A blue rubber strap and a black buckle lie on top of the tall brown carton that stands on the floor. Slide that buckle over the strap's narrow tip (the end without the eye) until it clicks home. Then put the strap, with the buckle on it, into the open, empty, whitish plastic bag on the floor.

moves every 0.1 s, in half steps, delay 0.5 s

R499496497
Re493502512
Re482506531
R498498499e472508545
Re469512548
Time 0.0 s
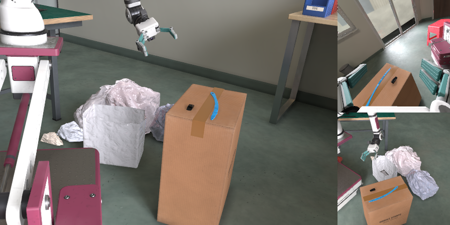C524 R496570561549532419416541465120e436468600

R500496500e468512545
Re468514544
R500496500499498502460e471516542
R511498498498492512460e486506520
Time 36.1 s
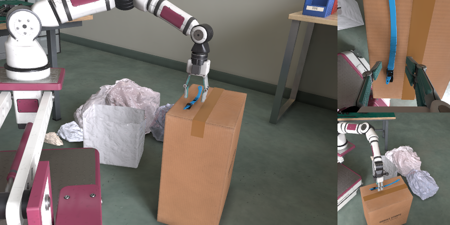C524 R534618560500600499596500471060e457529590

hold
hold
hold
hold
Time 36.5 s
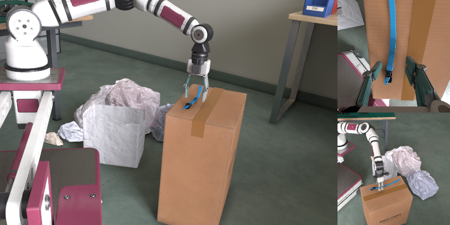C524 R534618560500600499596500472060e457529590

hold
hold
hold
hold
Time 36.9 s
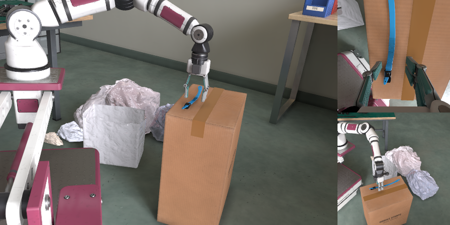C524 R534618560500600499596500472060e457529590

hold
hold
hold
hold
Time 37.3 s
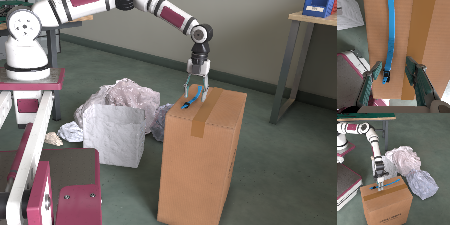C524 R534618560500600499596500471060e457529590

hold
hold
hold
hold
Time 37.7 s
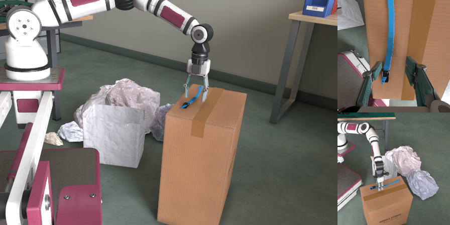C524 R534618560500600499596500472060e457529590

hold
hold
hold
hold
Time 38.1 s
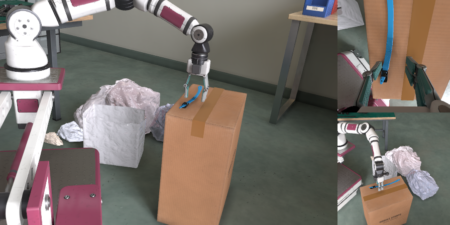C524 R534618560500600499596500472060e457529590

hold
hold
hold
hold
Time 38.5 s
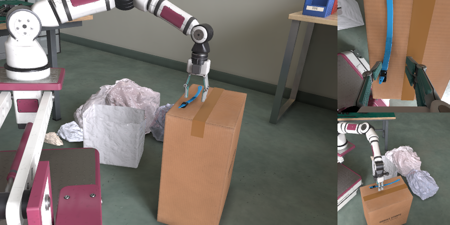C524 R534618560500600499596500472060e457529590

hold
hold
hold
hold
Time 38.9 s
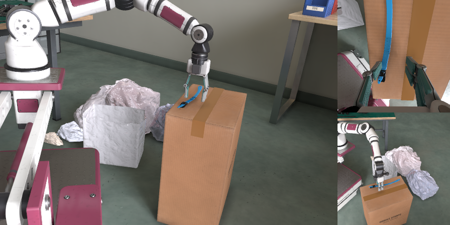C524 R534618560500600499596500472060e457529590

hold
hold
hold
hold
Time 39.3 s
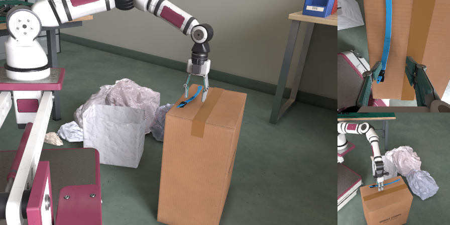C524 R534618560500600499596500472060e457529590

hold
hold
hold
hold
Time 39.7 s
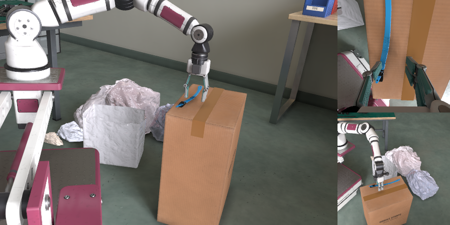C524 R534618560500600499596500472060e457529590

hold
hold
hold
hold
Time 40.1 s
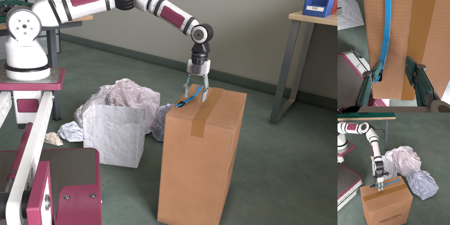C524 R534618560500600499596500472060e457529590

hold
hold
hold
hold
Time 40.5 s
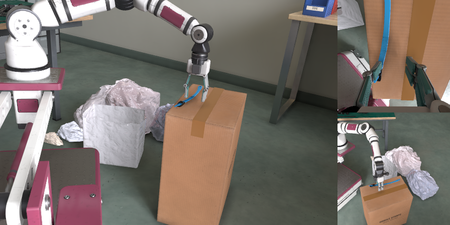C524 R534618560500600499596500472060e457529590

hold
hold
hold
hold
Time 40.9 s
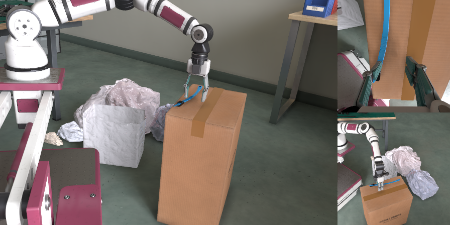C524 R534618560500600499596500472060e457529590

hold
hold
hold
hold
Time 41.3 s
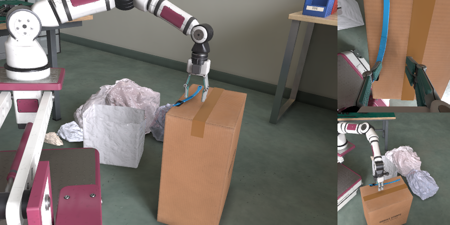C524 R534618560500600499596500472060e457529590

hold
hold
hold
hold
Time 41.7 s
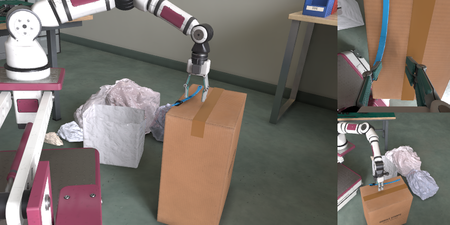C524 R534618560500600499596500472060e457529590

hold
hold
hold
hold
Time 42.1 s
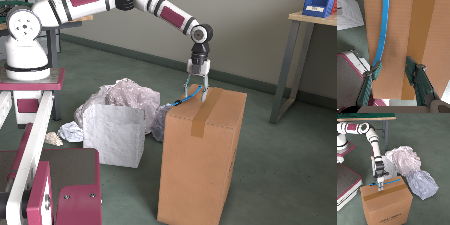C524 R534618560500600499596500472060e457529590

hold
hold
hold
hold
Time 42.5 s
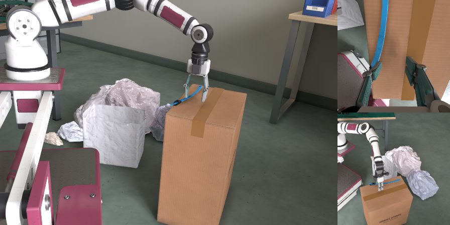C524 R534618560500600499596500472060e457529590

hold
hold
hold
hold
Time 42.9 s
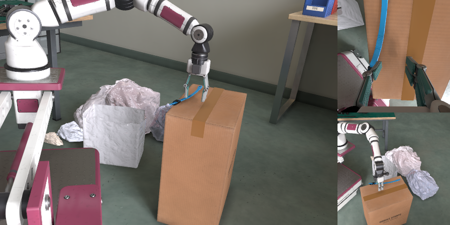C524 R534618560500600499596500472060e457529590

hold
hold
hold
hold
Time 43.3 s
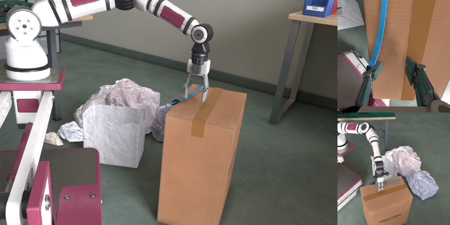C524 R534618560500600499596500472060e457529590

hold
hold
hold
hold
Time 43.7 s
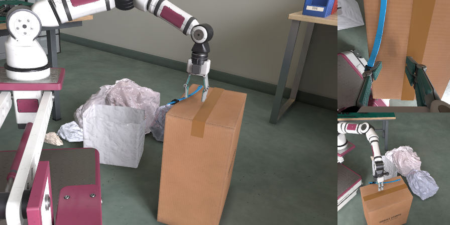C524 R534618560500600499596500472060e457529590

hold
hold
hold
hold
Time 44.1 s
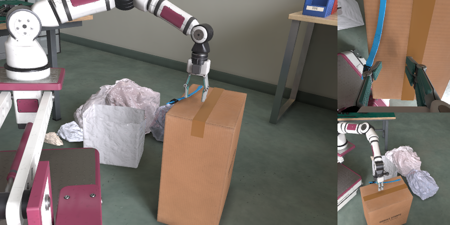C524 R534618560500600499596500472060e457529590

hold
hold
hold
hold
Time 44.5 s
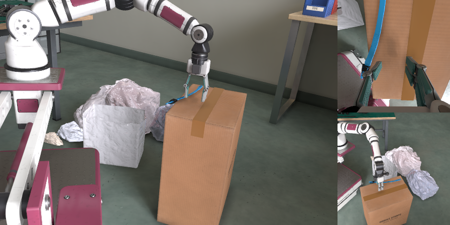C524 R534618560500600499596500472060e457529590

hold
hold
hold
hold
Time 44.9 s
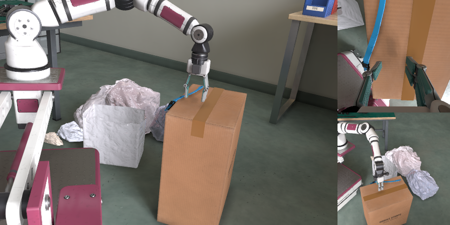C524 R534618560500600499596500472060e457529590

hold
hold
hold
hold
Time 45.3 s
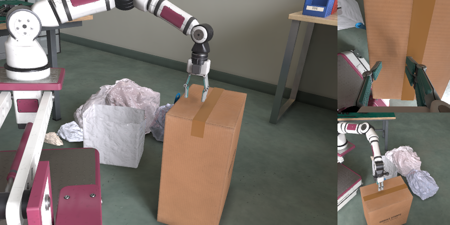C524 R534618560500600499596500472060e457529590

hold
hold
hold
hold
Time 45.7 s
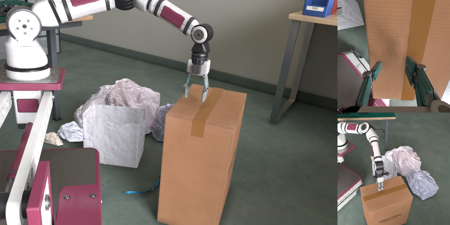C524 R534618560500600499596500472060e457529590

hold
hold
hold
hold
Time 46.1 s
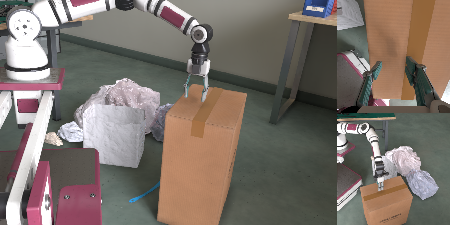C524 R534618560500600499596500472060e457529590

hold
hold
hold
hold
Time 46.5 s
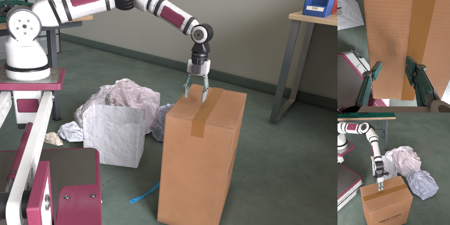C524 R534618560500600499596500472060e457529590

hold
hold
hold
hold
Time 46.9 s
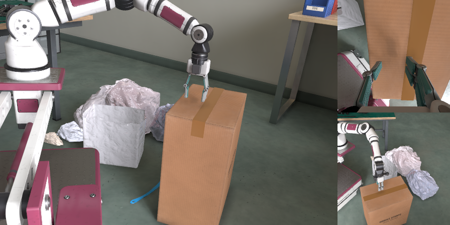C524 R534618560500600499596500472060e457529590

hold
hold
hold
hold
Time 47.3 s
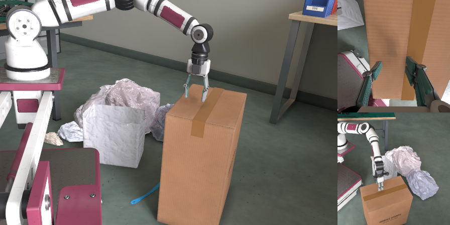C524 R534618560500600499596500472060e457529590

hold
hold
hold
hold
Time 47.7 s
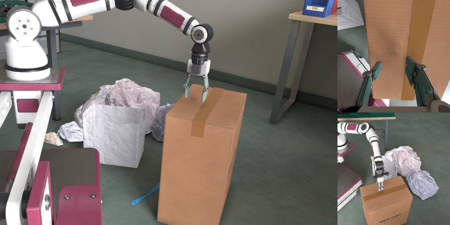C524 R534618560500600499596500472060e457529590

hold
hold
hold
hold
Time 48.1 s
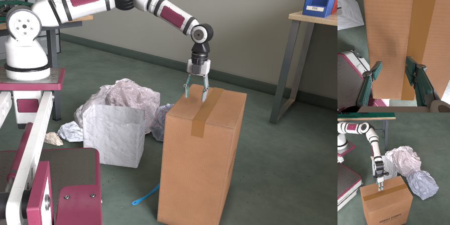C524 R534618560500600499596500472060e457529590

hold
hold
hold
hold
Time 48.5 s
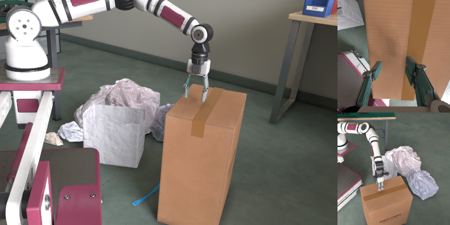C524 R534618560500600499596500472060e457529590

hold
hold
hold
hold
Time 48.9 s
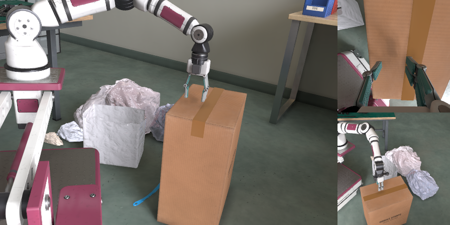C524 R534618560500600499596500472060e457529590

hold
hold
hold
R464486516
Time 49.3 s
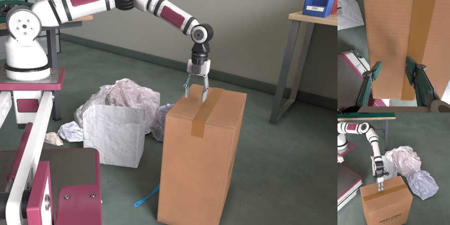C524 R534618560500600499596500472060e457529590

R429478535
R417478543
R415486543500500500500
R415492543
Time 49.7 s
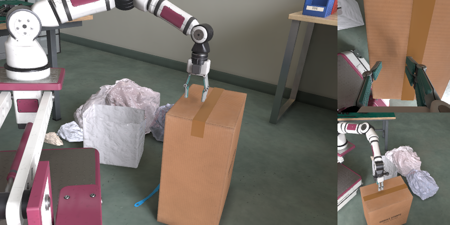C524 R534618560500600499596500472060e457529590

R412496546
R413498544
R415500544
R415500544
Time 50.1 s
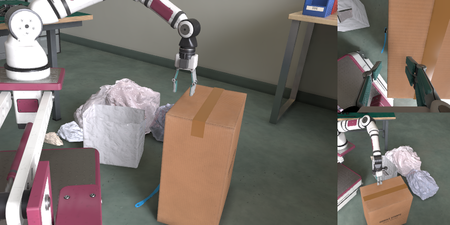C524 R520615568500600500596500472060e449519599

R420500540
R451498522
R482496508
hold
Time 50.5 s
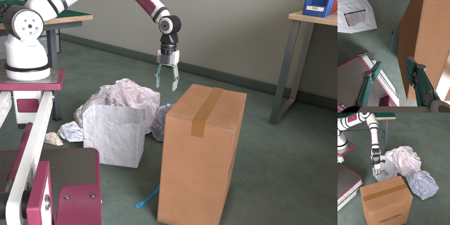C524 R502615577500600500596499472060e436508609

R501496498
hold
hold
hold
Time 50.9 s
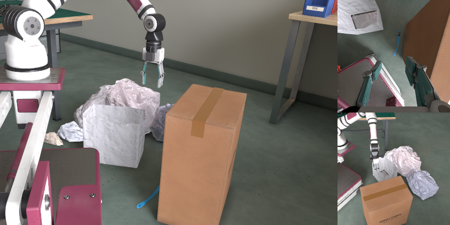C524 R488615584500600499596500472060e425502615

hold
R501498498
R500508500e502506494
R500524500e502516488
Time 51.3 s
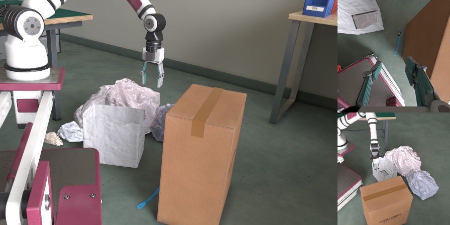C524 R488615584500600499596500472060e425502615

R498538499e503528486
R499548497e507536488
R499546497e506536490
R501536498e501534492
